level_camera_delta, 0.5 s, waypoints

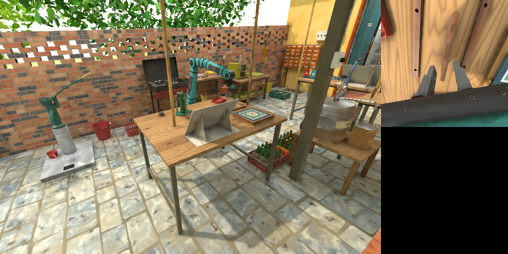R 372 565 1776, 0 100 -1, 81 -1 -59, 34. Base. Camera 697, -2 45 89, 100 5 0

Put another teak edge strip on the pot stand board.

R487565594501546500500 B500500500
